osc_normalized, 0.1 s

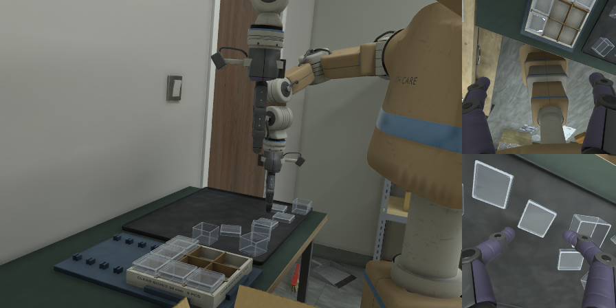R 285 -389 73, 0 0 -100, 3 100 0, 63, tips 0 -40 146, 0 39 147. L 344 39 314, 0 0 -100, 0 -100 0, 126, tips 0 75 146, 0 -74 147. Base. Camera 364 776 422, 3 -98 -19, -100 -4 8

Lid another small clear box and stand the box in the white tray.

[-0.078, -0.117, -0.004, 0.000, 0.003, -0.135, 0.00, 0.000, 0.000, 0.000, 0.000, 0.000, 0.000, 0.000, 0.000, 0.000, 0.000, 0.000, 0.000, -1.00, 0.000, 0.000, 0.000, 0.000, 0.000, 0.000, 0.000, 0.000, 0.000]
